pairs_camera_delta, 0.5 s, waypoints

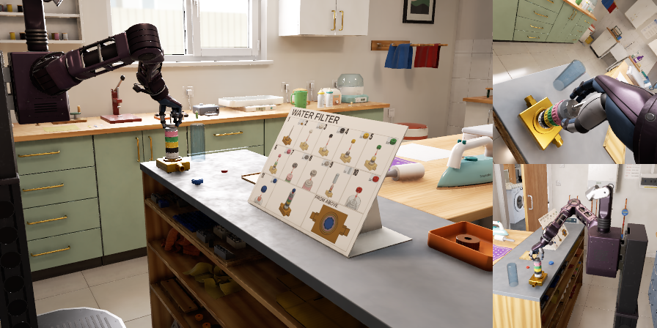R -274 -143 1648, 0 97 23, 64 -18 75, 40, tips 13 13 104, 20 65 106, 5 66 105, -9 33 56, -18 33 50. Base. Camera 419, -1 -97 -24

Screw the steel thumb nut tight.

position x=+1 y=-1 z=+2 rotation rx=+0.1 ry=-45.7 rz=-11.2 grip=+1 thumb thumb_x=+0 thumb_y=+0 thumb_z=+0 index index_x=+0 index_y=+1 index_z=-1 middle middle_x=+0 middle_y=+0 middle_z=+0 ring ring_x=+0 ring_y=+0 ring_z=+0 little little_x=+1 little_y=+0 little_z=+0 | base forward=+0 left=+0 turn_left=+0.0
